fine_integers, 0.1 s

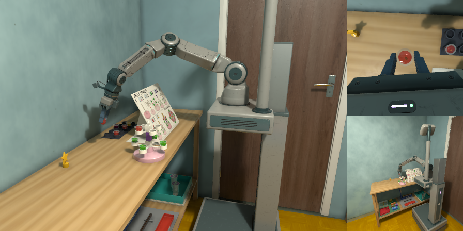R 662 325 162, 37 7 -93, 16 -99 -1, 38. Base. Camera -34 1408 525, 28 -92 -27, -96 -29 0
66220,32490,16155,-30386,-2436,-5882,3846,0,0,0

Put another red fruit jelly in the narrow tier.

60630,31486,17462,-30303,-2813,-5733,3741,-3,0,-6
